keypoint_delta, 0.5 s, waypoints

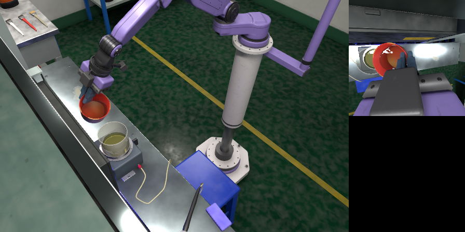R -283 639 622, -51 86 -8, -69 -35 64, 8. Camera 893, 0 76 65, 100 0 0

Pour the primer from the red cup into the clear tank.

R533504470456474540470470528
